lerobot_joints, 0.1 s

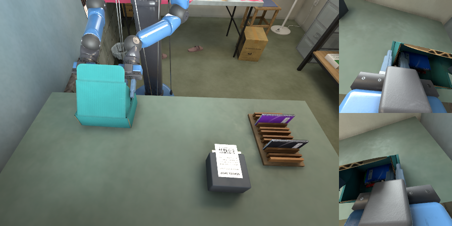R joints -20 -9 100 -24 -31 30, 558 -91 951, 88 10 -46, 9 -100 -4, 7. L joints -29 -9 101 -48 -46 59, 533 98 951, 87 12 -47, 16 -99 3, 22. Torso joints 786. Base. Camera 968 351 1455, -60 -11 -80, -19 98 1
{"right_j1.pos": -20.1, "right_j2.pos": -8.8, "right_j3.pos": 99.8, "right_j4.pos": -23.9, "right_j5.pos": -31.4, "right_j6.pos": 29.6, "right_grip.pos": 7, "left_j1.pos": -29.2, "left_j2.pos": -9.4, "left_j3.pos": 100.6, "left_j4.pos": -47.7, "left_j5.pos": -46.2, "left_j6.pos": 59.0, "left_grip.pos": 23, "t1.pos": 785.9, "forward.pos": 0.0, "left.pos": 0.0, "turn_left.pos": 0.0}

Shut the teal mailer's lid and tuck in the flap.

{"right_j1.pos": -20.0, "right_j2.pos": -8.5, "right_j3.pos": 99.4, "right_j4.pos": -23.5, "right_j5.pos": -31.7, "right_j6.pos": 29.3, "right_grip.pos": 7, "left_j1.pos": -31.4, "left_j2.pos": -11.7, "left_j3.pos": 104.4, "left_j4.pos": -48.0, "left_j5.pos": -48.8, "left_j6.pos": 59.4, "left_grip.pos": 23, "t1.pos": 785.8, "forward.pos": 0.0, "left.pos": 0.0, "turn_left.pos": 0.0}
